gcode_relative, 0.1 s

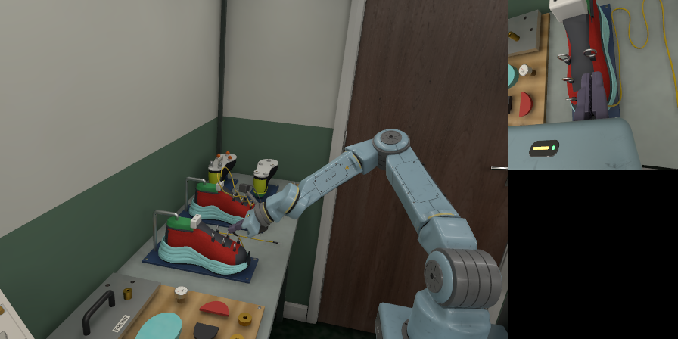R 602 -186 116, 83 9 -55, 8 -100 -5, 2. Camera 367 722 630, 19 -92 -33, -97 -22 7

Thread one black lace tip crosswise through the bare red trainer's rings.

G91 G1 X0.0 Y-0.1 Z0.0 A0.0 B0.0 C0.0 S0.0
